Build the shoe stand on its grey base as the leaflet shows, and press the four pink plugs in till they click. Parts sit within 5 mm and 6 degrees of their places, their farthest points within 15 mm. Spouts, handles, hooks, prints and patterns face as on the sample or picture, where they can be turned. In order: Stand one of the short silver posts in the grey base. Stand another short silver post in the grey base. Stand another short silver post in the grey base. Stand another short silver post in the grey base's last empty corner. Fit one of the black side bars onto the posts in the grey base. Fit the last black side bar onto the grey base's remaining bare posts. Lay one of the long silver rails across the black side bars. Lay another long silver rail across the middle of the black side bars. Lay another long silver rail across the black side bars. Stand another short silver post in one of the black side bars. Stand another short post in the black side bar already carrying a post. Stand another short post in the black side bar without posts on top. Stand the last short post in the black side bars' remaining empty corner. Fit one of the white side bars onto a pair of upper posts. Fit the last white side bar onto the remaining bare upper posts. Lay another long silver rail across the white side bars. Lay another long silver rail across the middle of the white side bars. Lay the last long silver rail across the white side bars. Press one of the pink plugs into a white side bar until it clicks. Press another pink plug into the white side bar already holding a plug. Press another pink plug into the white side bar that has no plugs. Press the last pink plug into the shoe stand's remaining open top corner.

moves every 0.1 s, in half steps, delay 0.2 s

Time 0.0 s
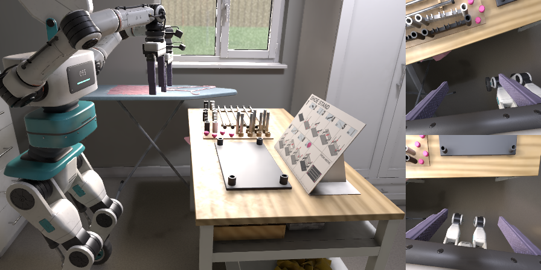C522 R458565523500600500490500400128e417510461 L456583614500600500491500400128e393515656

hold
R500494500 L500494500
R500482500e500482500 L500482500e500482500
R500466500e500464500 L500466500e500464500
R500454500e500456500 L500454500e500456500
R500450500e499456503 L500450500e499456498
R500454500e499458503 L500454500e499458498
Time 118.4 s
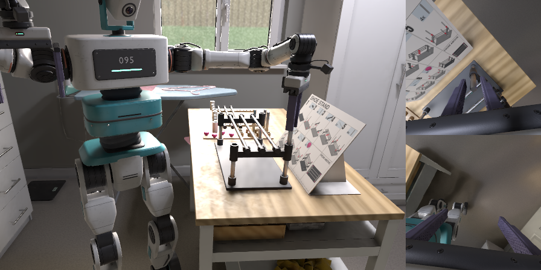C522 R390552436500600500412500453128e320513435 L575585478500600500447500415036e557538548

L500450500
L502442499500500500496
L500450500e499474487
L500464500e498474496
L500480500
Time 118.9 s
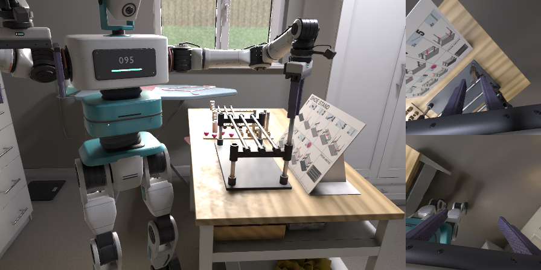C522 R390552436500600500412500453128e320514435 L575572478500600500447500415036e557534545

hold
hold
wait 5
L501500502
hold
hold
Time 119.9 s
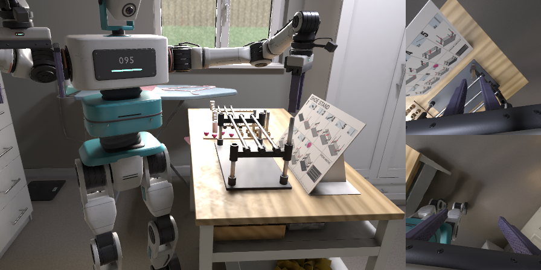C522 R390552436500600500412500453128e320513435 L575569478500600500447500415032e557532545

hold
B500500503
B500500511
B500500522
L501500502 B500500534
B500500545
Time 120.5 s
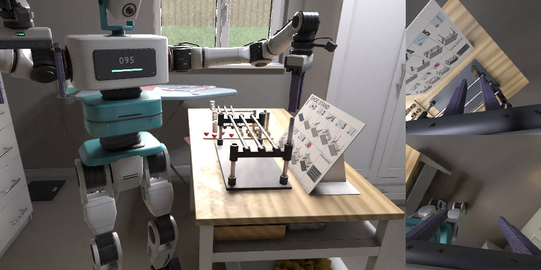C522 R392552435500600500413500451128e324514432 L576569482500600500449500414032e556532550

R502500499 L501500502 B500500555
L501500502 B500500562
R503500501 B500500568
L499500503 B500500572
B500500574
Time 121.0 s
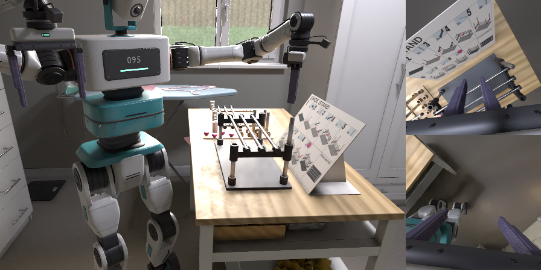C522 R411552431500600500425500434128e347513413 L582569515500600500468500405032e548532579

B500500575
B500500573
B500500570
B500500564
B500500557
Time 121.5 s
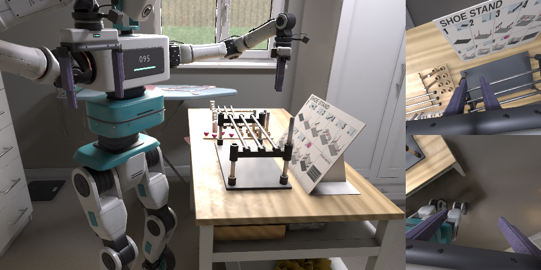C522 R439552433500600500447500415128e382513397 L578569561500600500496500400032e527532613

B500500549
L501500497 B500500539
R499500498 B500500528
B500500516
R497500499 L501500497
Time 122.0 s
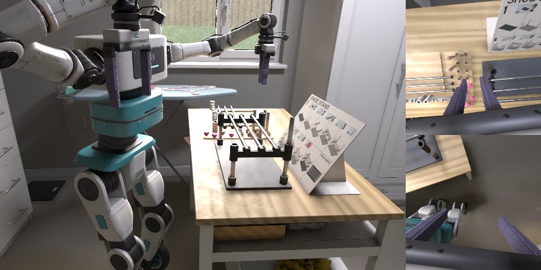C522 R456552438500600500464500407128e405513392 L569569591500600500515500401032e511532630

hold
hold
hold
hold
L509518507500508500500
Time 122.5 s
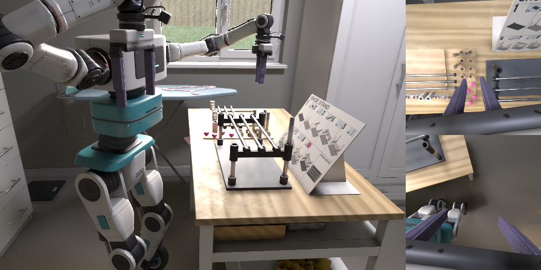C522 R457552439500600500466500406128e406513392 L568569593500600500517500401032e510532631

L519540514500518500500
L527558519500526500500
L534570521500530500500
L537574522500532500500
L539576521499534498500
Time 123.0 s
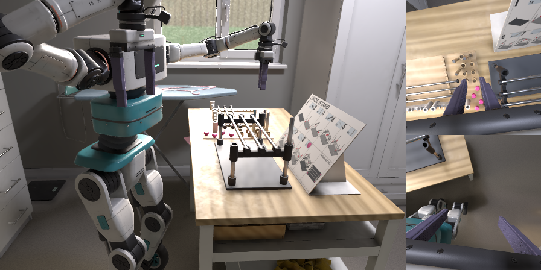C522 R457552439500600500466500406128e406513392 L574581597499600500499500400032e510535631

L537574522501534497500
L534568521502530499500
L528554515500524500500
L520538511499518498500
L509520507
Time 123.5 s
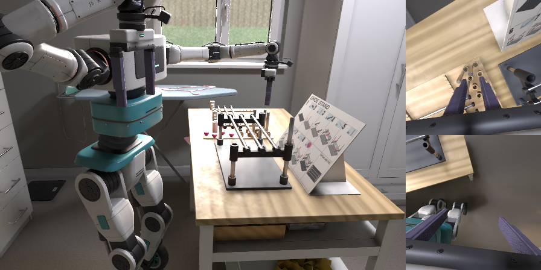C522 R458552439500600500466500406128e406513392 L583600602499600500470499405032e513541627

hold
hold
hold
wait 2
L502518499
L501538497
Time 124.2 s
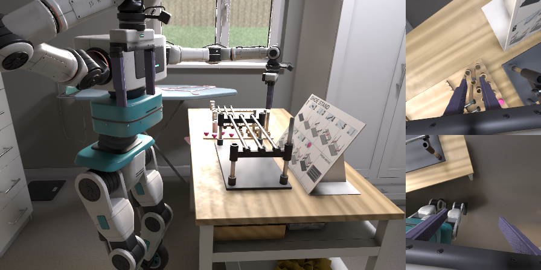C522 R457552439500600500466500406128e406513392 L584603603500600500466500406032e513542627

L499550498e500508500
L500554500
L501544502
L500532500
L500516500
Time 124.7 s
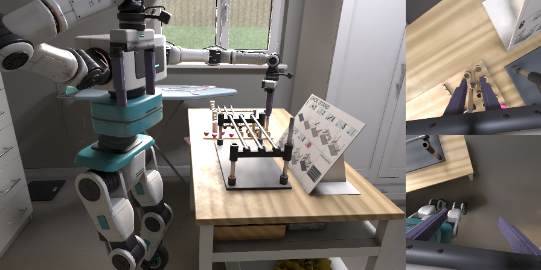C522 R457552439500600500466500406128e406513392 L584614603500600500467500406032e513545627

hold
L500500500
L500500500500502500468
L500502500
hold
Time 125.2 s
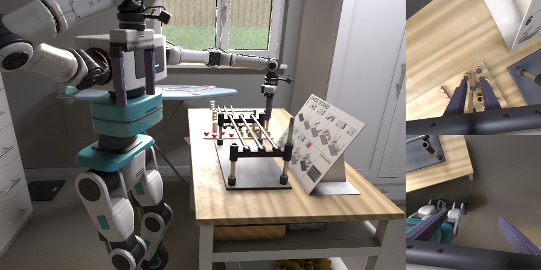C522 R457552439500600500466500406128e406513392 L584618603500600500466500406032e513546627

hold
hold
hold
L500474500
L498444496
L495420487
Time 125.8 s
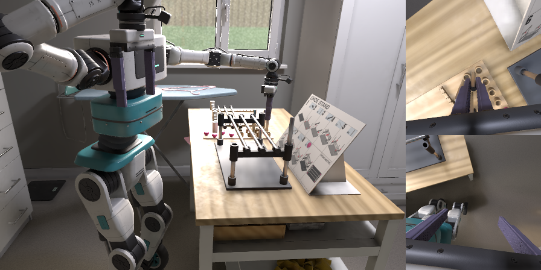C522 R458552439500600500466500406128e406513392 L584616603500600500466500406014e513545627

L489408474
L480408456
L474416442
Re500500500 L472420436e510472487
L471422434
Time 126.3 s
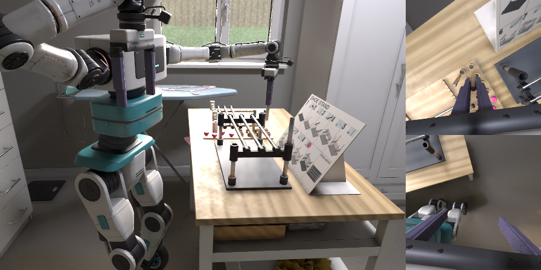C522 R457552439500600500466500406128e406513392 L580592594500600500466500406014e514539627

L470424432
L469426429e515468474
L466436421e515456472
L463450416e512450471
L461472410e511456469
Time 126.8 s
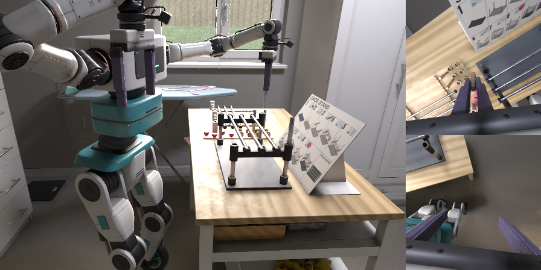C522 R457552439500600500466500406128e406513392 L572571574500600500466500406014e518529620

L457490405e515472463
L456498403
L458502403
L457506401
L457506401
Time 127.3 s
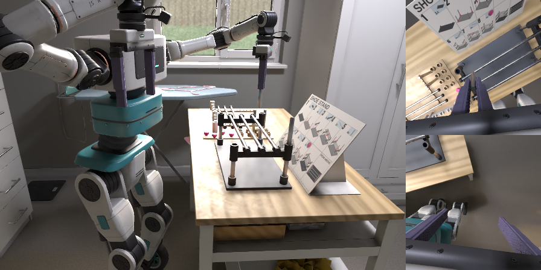C522 R457552439500600500466500406128e406514392 L560568548500600500466500406014e523522609

L458504403
L456504403e516488433
L456506403e512484428
L457504401
L458504403
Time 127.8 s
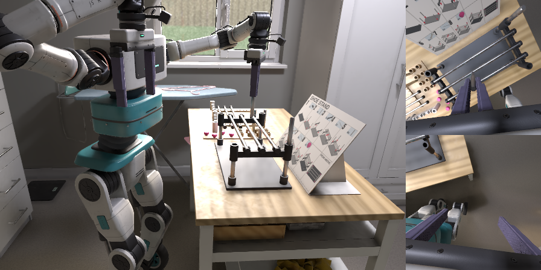C522 R457552439500600500466500406128e406513392 L547569520500600500466500406014e528520590

L458506403
L458506403
L458504403
L459504405e483490410
L459504411
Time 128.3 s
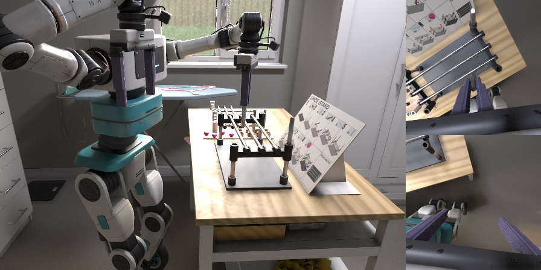C522 R457552439500600500466500406128e406513392 L535571493500600500466500406014e527519566

L469502429
L477502449
L489502474
hold
hold
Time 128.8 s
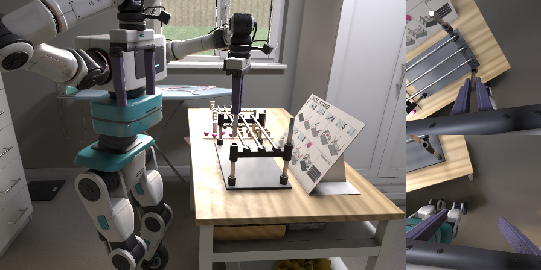C522 R457552439500600500466500406128e406513392 L528572476500600500466500406014e522518549

hold
hold
L502518499
L504536498502500499500
L504538498
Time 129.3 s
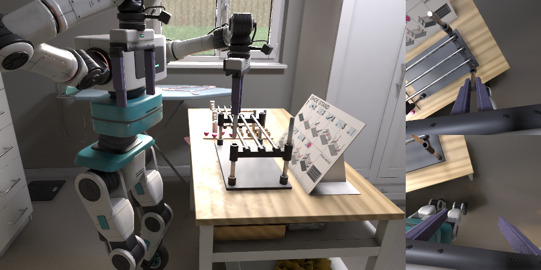C522 R457552439500600500466500406128e406513392 L528573476500600500466500406014e522519550

L500532500
L499526503
L501524502
L500534500501500502500
L503544501
